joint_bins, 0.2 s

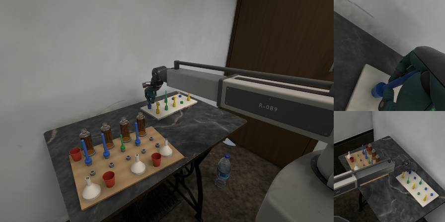R joints -11 85 266 -4 -52 9, 875 167 52, -6 1 -100, 100 7 -6, 0, tips 17 37 104, 20 56 101, 7 33 70, -8 29 64, -17 31 56. Torso joints 561. Base. Camera 14 493 499, 78 -40 -48, -45 -89 1

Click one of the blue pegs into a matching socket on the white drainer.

128 131 127 128 125 128 0 128 124 129 127 131 128 128 128 128 128 128 130 127 127 127 128 128 128 128
